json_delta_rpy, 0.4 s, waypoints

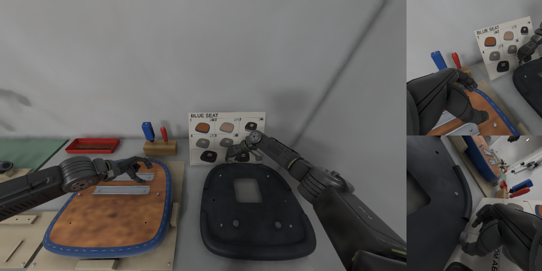R 608 -157 837, 21 2 -98, -9 100 0, 22, tips 13 15 104, 13 63 105, 5 37 62, -9 34 55, -18 33 50. L 423 217 992, -2 -50 -87, -100 5 0, 50, tips 13 -8 105, 20 -71 106, 5 -70 105, -9 -34 56, -18 -33 50. Base. Head 0 42. Camera 138 1 1443, 74 0 -67, 0 -100 0

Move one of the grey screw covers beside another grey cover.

{"right": {"position": {"x": 5.0, "y": 0.8, "z": -24.2}, "rotation": {"roll": -0.1, "pitch": 0.3, "yaw": 1.4}, "thumb": {"thumb_x": 0.1, "thumb_y": -0.2, "thumb_z": 0.0}, "index": {"index_x": 0.0, "index_y": 0.1, "index_z": 0.0}, "middle": {"middle_x": 0.0, "middle_y": 0.2, "middle_z": 0.7}, "ring": {"ring_x": -0.1, "ring_y": 0.1, "ring_z": 0.0}, "little": {"little_x": 0.3, "little_y": 0.0, "little_z": 0.0}}, "left": {"position": {"x": -0.2, "y": 0.0, "z": 0.0}, "thumb": {"thumb_x": 0.1, "thumb_y": 0.4, "thumb_z": 0.0}, "index": {"index_x": 0.0, "index_y": 0.2, "index_z": 0.0}, "middle": {"middle_x": 0.0, "middle_y": 0.2, "middle_z": 0.0}, "little": {"little_x": 0.2, "little_y": -0.1, "little_z": 0.0}}, "base": {"forward": -0.1, "left": 0.1, "turn_left": 0.0}}
